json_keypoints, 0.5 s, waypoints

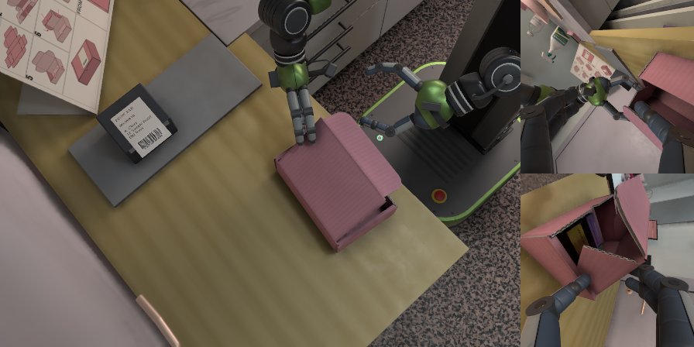R 517 -86 990, 47 78 -40, 19 36 91, 47, tips 0 -32 145, 12 33 147, -12 33 146. L 379 -49 1023, 54 -82 -21, 64 56 -53, 79, tips 0 48 145, 12 -48 147, -12 -47 147. Base. Camera 773 222 1996, -13 -29 -95, -76 65 -9
{"right": {"points": [460.2, -180.4, 1038.3, 510.1, -98.2, 959.0, 523.0, -74.2, 1020.5], "thumb": [0.0, -31.6, 145.1], "index": [11.5, 32.9, 146.9], "middle": [-11.5, 32.8, 146.4]}, "left": {"points": [314.3, 49.1, 1048.1, 410.2, -21.7, 997.0, 346.9, -76.4, 1049.1], "thumb": [0.0, 47.9, 145.2], "index": [11.5, -48.3, 146.8], "middle": [-11.5, -47.4, 146.5]}, "base": [0.0, 0.0, 0.000]}

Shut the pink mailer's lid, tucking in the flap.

{"right": {"points": [453.1, -180.2, 1027.5, 505.9, -101.2, 942.1, 523.3, -73.5, 1023.7], "thumb": [0.0, -54.4, 145.2], "index": [11.5, 28.3, 146.2], "middle": [-11.5, 33.1, 146.4]}, "left": {"points": [340.5, 50.3, 1078.5, 436.2, -21.2, 1027.4, 371.6, -75.8, 1080.1], "thumb": [0.0, 48.9, 145.2], "index": [11.5, -48.0, 146.8], "middle": [-11.5, -48.4, 146.5]}, "base": [-0.1, 0.0, 0.000]}
